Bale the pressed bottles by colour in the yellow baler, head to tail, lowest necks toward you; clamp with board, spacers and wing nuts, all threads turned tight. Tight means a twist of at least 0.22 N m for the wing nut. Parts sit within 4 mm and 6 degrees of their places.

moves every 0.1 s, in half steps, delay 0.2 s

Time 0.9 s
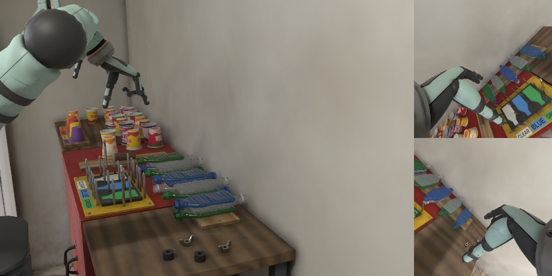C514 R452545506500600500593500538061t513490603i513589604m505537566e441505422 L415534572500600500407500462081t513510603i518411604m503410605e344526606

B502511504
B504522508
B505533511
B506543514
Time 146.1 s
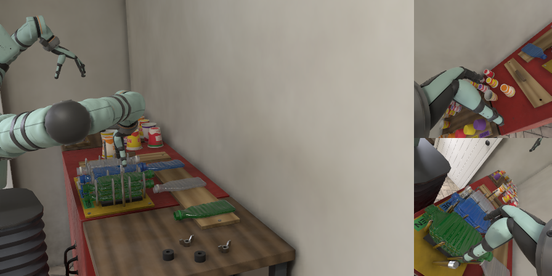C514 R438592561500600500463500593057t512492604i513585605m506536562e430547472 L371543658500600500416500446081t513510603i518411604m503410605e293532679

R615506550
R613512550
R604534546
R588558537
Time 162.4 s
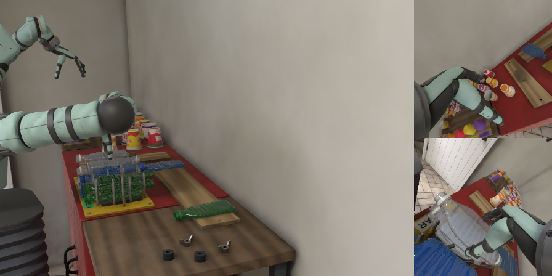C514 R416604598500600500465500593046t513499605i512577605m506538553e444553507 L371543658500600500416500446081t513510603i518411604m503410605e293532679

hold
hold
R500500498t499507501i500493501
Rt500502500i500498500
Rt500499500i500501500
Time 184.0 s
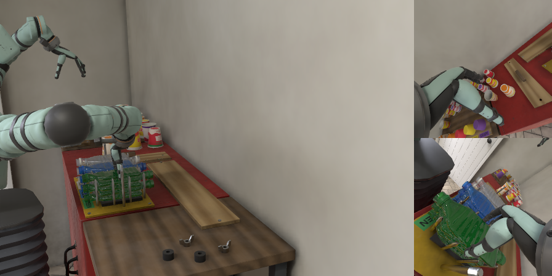C514 R432606558500600500464500593047t513498605i513577605m506537553e427549468 L371543658500600500416500446081t513510603i518411604m503410605e293533679

hold
Rt500505501i500495501
R498498498t500502500i500498500
Rt500499500i500501500
Ri500501500
R498498500t500498500i500502500
Rt500498500i500502500
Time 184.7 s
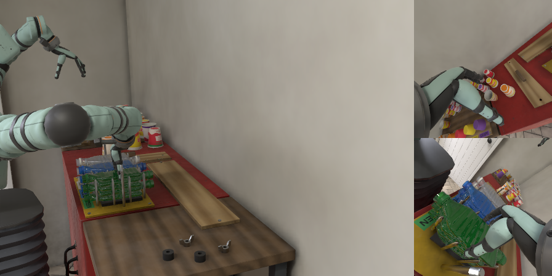C514 R432606558500600500463500593049t513496605i513578605m506537553e427549468 L371543658500600500416500446081t513510603i518411604m503410605e293533679

Rt500495499i500506500m500500501
Ri500506500m500499505
Rt500498499m500500505
Rt499501500m500500505
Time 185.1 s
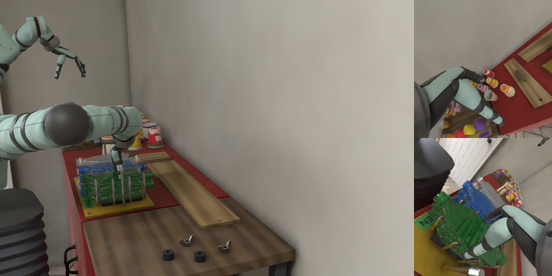C514 R432606558500600500464500593056t513492604i513584605m506537554e427549468 L371543658500600500416500446081t513510603i518411604m503410605e293533679

Ri500501500m500500505
Rt500502501i500499500 L500498498
R498496498 L506504498
R500492496 L516512497500502500500
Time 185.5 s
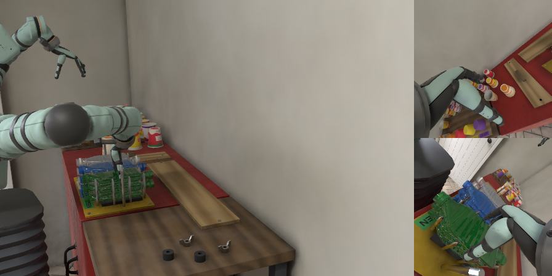C514 R432606558500600500463500593057t512492604i513586605m506537560e427549468 L371543658500600500416500446081t513510603i518411604m503410605e293532679

R500482496 L536524496500506500500
R498470498i500503499 L554538495500508500500
R498448500 L572552494500508500500
R500428496 L584560495500510498500
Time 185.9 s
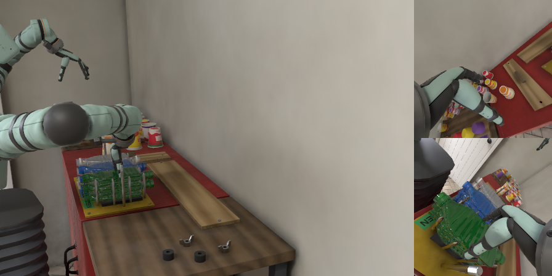C514 R432603558500600500463500593053t513494605i513582606m506537562e427548467 L378548658500600500414499448081t513510603i518411604m503410605e300534680

R511420475500498500500i500503499 L591564493500512498500
R523424449500496500500 L591566493500512498500
R538452420500494500500 L589570491500512498500
R550484397500494500500 L585574491500512498500
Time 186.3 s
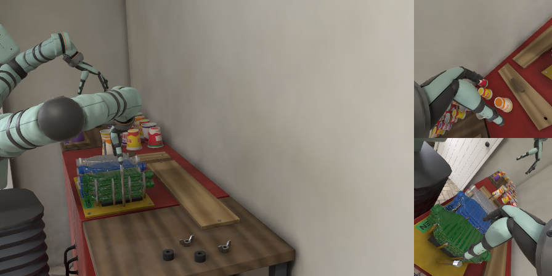C514 R434588554500600500463500593053t513494605i513582606m506537562e422544463 L397562657499600499411499455081t513510603i518411604m503410605e317541682

R554498389500494500500 L573584492502510498500
R554498389500494500500 L556596495502506498500
R554498389498494500500 L534602498500504498500
R554500389498492500500 L514598501
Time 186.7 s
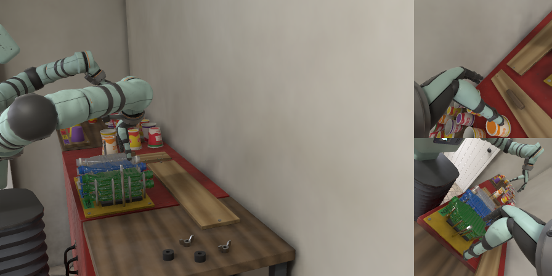C514 R445585532500600501458499591053t513494605i513582606m506537562e411542455 L415580655499600500407499462081t513510603i518411604m503410605e330553682

R552500389498492500500 L502588502
R552498389496494500500 L498574500
R554498389496494500500 L496552500
R556504389498494500500 L496530500
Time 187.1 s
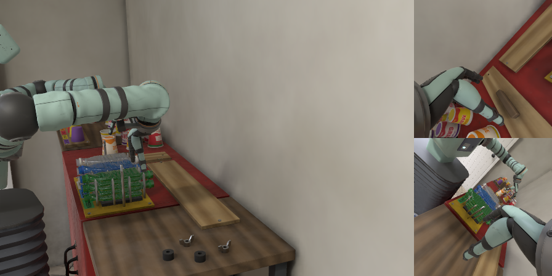C514 R459584505500600501453499588053t513494605i513582606m506537562e408541453 L418603655499600500407499463081t513510603i518411604m503410605e331565683

R554514391498494500500 L498512500
R550530397496494498500
R539562416496494498500
R527588441
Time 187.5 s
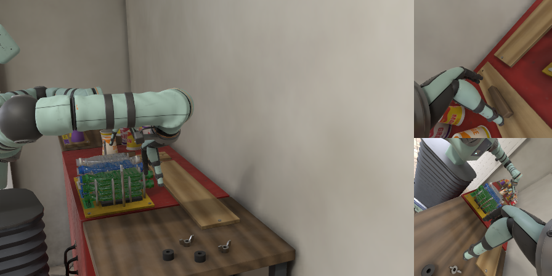C514 R470586484500600502450498586053t513494605i513582606m506537562e414545456 L418608655499600500407499463081t513510603i518411604m503410605e331567683

R514592467496498500500
R503582486e519520511
R498558496
R496532500
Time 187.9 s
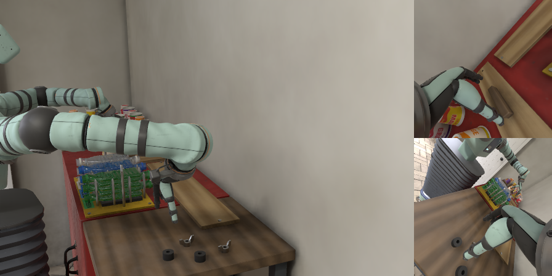C514 R476607472499600501448499585053t513494605i513582606m506537562e420550459 L419608655499600500407499463081t513510603i518411604m503410605e331567683

R496512500
hold
hold
R496498502
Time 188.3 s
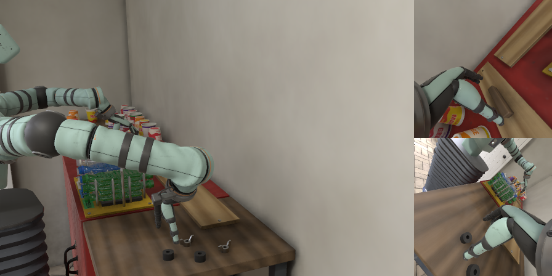C514 R476612472500600500448500585053t513494605i513583606m506537562e420551459 L418608655499600500407499463081t513510603i518411604m503410605e331567683

hold
L496496502
L494496502
hold
hold
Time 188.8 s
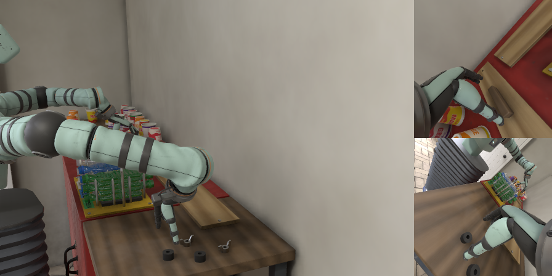C514 R476612472500600500448500585054t513494605i513583606m506537562e420551459 L418607655499600500407499463081t513510603i518411604m503410605e331567683

R498496500
hold
Rm500500501
Rt500499499i501503499m499501510
Rt500497499i503504499m498510528
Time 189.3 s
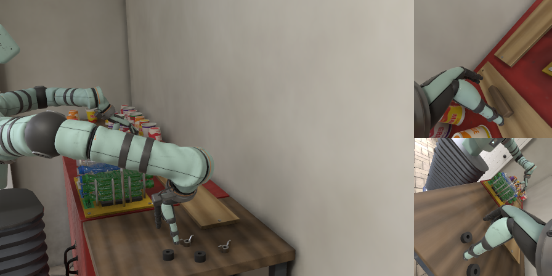C514 R476612472500600500448500585054t513494605i513583606m506537562e420551459 L418608655499600500407499463081t513510603i518411604m503410605e331567683

Rt500496499i505506499m498535540
Rm499546533
Rm500540516
Rt500499500m500525503
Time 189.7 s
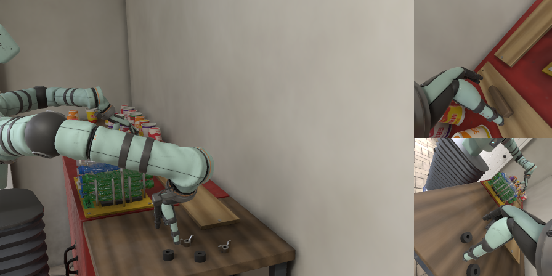C514 R476612472500600500448500585073t513490603i517588605m503563602e420551459 L418608655499600500407499463081t513510603i518411604m503410605e331567683

Rm500513500
hold
Rt500505501i500491501m500492500 L498502500
Rt500511501i500486501m500489499 L496512500
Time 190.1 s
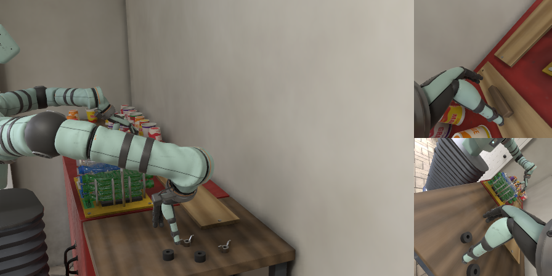C514 R476612472500600500448500585081t513489603i518589604m503589606e420551459 L418608655499600500407499463081t513510603i518411604m503410605e331567683

Rt500513501i500486501m500489500 L496528500500502498500
Rt500513500i500488500m500490500 L498544500
Rt499512500i500490500m500488500 L498546502
Rt499505500i500496500 L498536502
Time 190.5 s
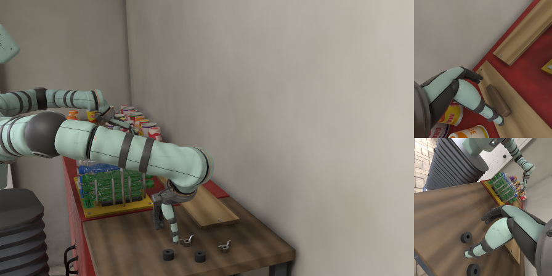C514 R476612472500600500448500585063t513501605i518575605m503578605e420551459 L418612655500600500407500464081t513510603i518411604m503410605e330571683

Rt500506500i500496500m500495500 L496520500
Rm500499500
Rt501513499i500491499m500497499
Rt500502500i500499500m500499500
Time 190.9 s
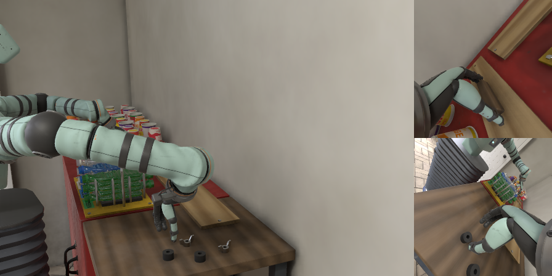C514 R476612472500600500448500585046t513509605i518568605m504568605e420551459 L418620655500600500407500464081t513510603i518411604m503410605e330574683

Ri500501500
hold
R496496502i500502500
R496494504
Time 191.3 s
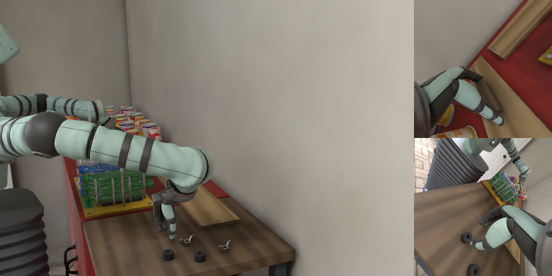C514 R476612472500600500448500585040t513514604i518565605m504567605e420551459 L418620655500600500407500464081t513510603i518411604m503410605e330574683

hold
hold
Li500501500
hold
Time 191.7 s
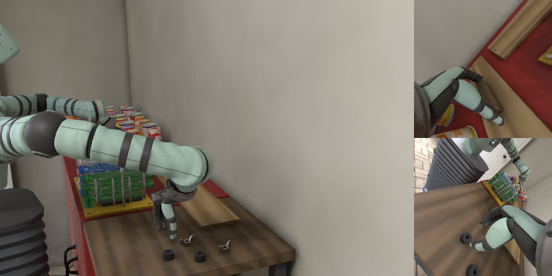C514 R476611473500600500448500585042t513512605i518566605m504567605e420551459 L418620655500600500407500464081t513510603i518411604m503410605e330574683

Lt500498501i500503501m500503500
Lt500496501i500507501m500505500
Lt500495501i500508501m500505500
Lt500495501i500502501m500505500
Lt500499500m500505500
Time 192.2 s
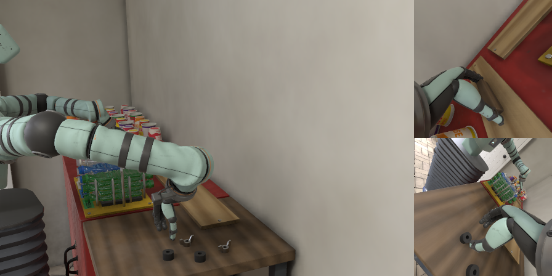C514 R476611473500600500448500585042t513512605i518566605m504567605e420551459 L418620655500600500407500464081t513509604i518416605m503415605e330574683

Lt500498501i500503501m500501500
Lt500490503i500513501m500503500
Lt500479504i499518502m500506501
Lt500472503i499519501m500509500
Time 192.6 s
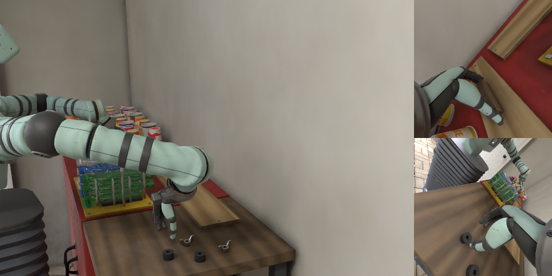C514 R476611473500600500448500585042t513512605i518566605m504567605e420551459 L418619655500600500407500464080t513509604i518416606m504416605e330574683

hold
Lt501473503i500519501m500509500
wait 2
L498496500
L498492500
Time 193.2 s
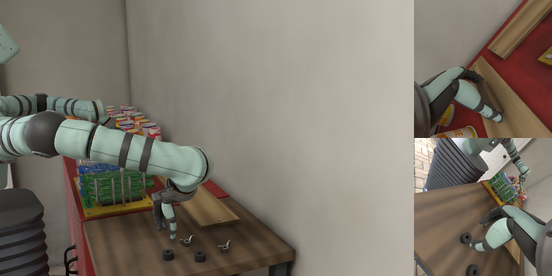C514 R476611473500600500448500585042t513512605i518566605m504567605e420551459 L418619655500600500407500464077t513507604i518418605m504417605e330574683

L498482500
L498468500
L496444500
L496420500
L496404500
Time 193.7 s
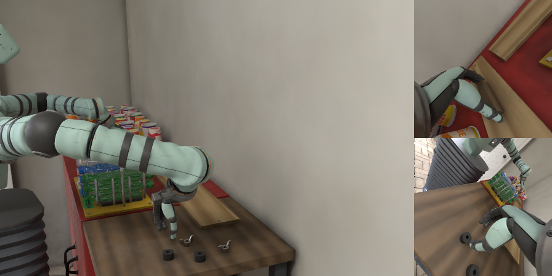C514 R476611473500600500448500585042t513512605i518566605m504567605e420551459 L418613655500600500407500464077t513507604i518418605m504417605e330570683

L498396500
L498394496500504500500
L497400484500510500500
L501428448500532500500
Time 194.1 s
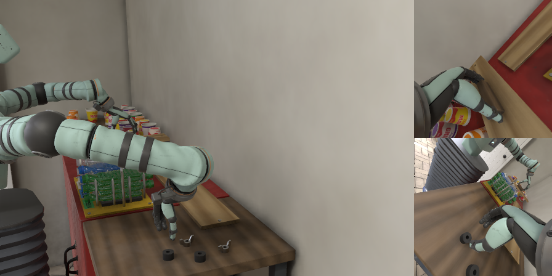C514 R476611473500600500448500585042t513512605i518566605m504567605e420551459 L418594655500600500406500465077t513507604i518418605m504417605e331558683

L503460408500554500500
L506482388500564498500
L506494384500568500500
L506498384500570500500e562534471
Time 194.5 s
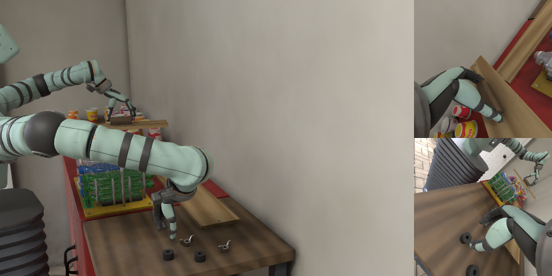C514 R475611473500600500448500585042t513512605i518566605m504567605e420551459 L419582640500600500400500493077t513507604i518418605m504417605e337556680

L506498382498570500500
L504500382498568500500
L504498382498568498500
L506496382498568498500t500474503i499519501
